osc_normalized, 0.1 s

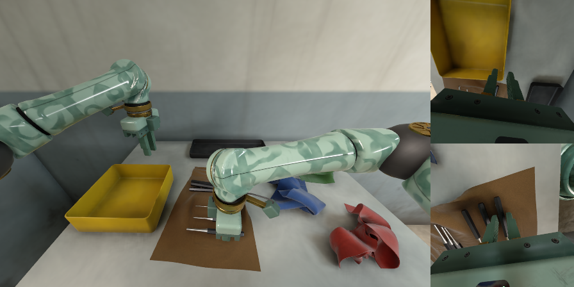R 424 -29 858, 1 0 -100, -100 9 -1, 18. L 616 213 980, -1 1 -100, 99 -17 -1, 21. Base. Head 0 32. Camera 227 0 1242, 85 0 -52, 0 -100 0

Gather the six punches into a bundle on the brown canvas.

[0.000, 0.000, 0.000, 0.000, 0.000, 0.000, 0.50, 0.000, 0.000, 0.000, 0.000, 0.000, 0.000, 0.62, 0.000, 0.000, 0.000, 0.000, 0.000]
